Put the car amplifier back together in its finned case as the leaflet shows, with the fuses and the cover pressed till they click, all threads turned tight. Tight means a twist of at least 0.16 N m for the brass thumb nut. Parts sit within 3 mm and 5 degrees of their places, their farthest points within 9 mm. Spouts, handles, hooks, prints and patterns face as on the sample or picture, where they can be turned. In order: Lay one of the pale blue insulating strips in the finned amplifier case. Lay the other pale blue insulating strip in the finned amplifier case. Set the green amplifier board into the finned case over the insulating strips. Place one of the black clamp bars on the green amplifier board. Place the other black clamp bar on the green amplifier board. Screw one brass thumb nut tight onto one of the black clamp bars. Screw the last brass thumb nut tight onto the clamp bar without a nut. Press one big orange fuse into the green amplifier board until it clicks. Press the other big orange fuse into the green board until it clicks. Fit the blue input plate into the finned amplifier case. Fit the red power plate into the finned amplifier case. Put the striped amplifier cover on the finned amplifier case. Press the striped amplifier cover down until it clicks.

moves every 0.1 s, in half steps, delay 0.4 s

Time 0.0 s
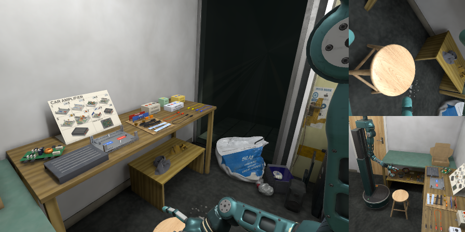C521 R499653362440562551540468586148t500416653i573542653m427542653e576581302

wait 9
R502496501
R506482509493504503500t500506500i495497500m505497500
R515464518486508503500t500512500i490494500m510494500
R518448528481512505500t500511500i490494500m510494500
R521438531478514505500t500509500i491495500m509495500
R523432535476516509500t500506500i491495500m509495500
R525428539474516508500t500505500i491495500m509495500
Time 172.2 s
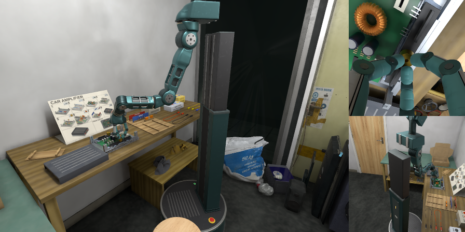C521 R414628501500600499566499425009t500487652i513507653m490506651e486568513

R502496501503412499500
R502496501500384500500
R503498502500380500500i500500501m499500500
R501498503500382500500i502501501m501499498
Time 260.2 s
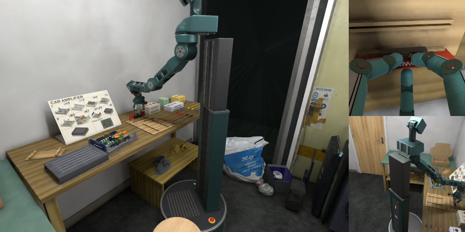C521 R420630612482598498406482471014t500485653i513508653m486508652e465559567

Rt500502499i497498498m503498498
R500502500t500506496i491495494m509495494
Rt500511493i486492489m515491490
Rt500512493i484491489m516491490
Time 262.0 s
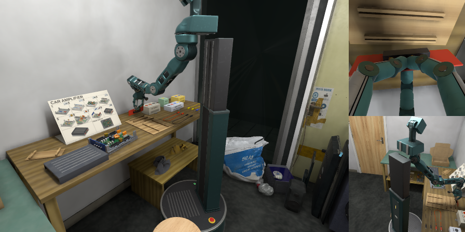C521 R420618611476597505411480460000t500493651i506503652m491505652e470568561

R493484435523464497500
R495492431514460492500
R495494431506460490500
R493496430505458489500
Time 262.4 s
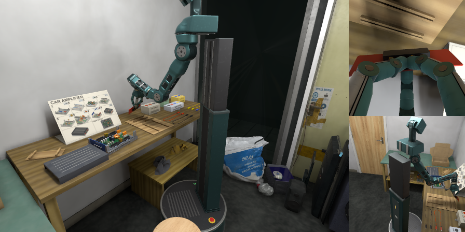C521 R420609601470594518424487437000t500493651i506503652m491505652e477577549

R493500430505458489500
R494500433506458490500
R495500436507456493500
R496500437508456495500
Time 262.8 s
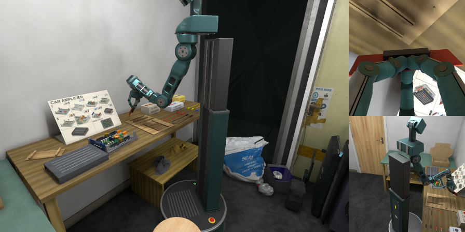C521 R419606586468593520445499417000t500493651i506503652m491505652e482582539

R496500437505458496500
R495500439501460491500
R493500442497462486500
R493502446492464479500
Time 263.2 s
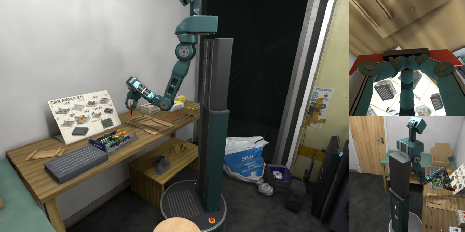C521 R417606571470594514475507403000t500493651i506503652m491505652e487584533

R493502446490466475500
R491502445488468474500
R492506441485468474500
R494512438486468477500
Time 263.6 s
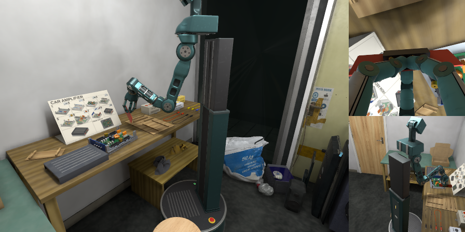C521 R417606558473596507506509401000t500493651i506503652m491505652e490586529

R495520439490470482500
R497532458495480490500
R498536480496490495500
R499524494498496499500
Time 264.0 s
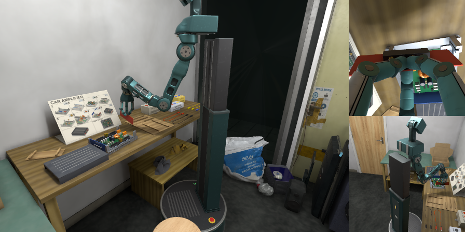C521 R416608545493600494531497405000t500493651i506503652m491505652e482583528

R500508500
hold
hold
R498504499503500499500
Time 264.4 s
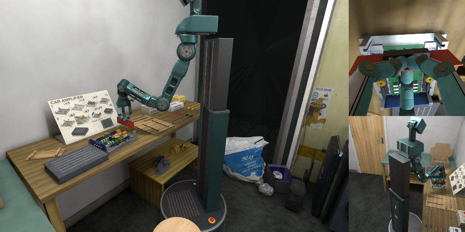C521 R415614535504599489545488412000t500493651i506503652m491505652e481582526

R497508498507500497500
R498508499
R500510500
R500510500
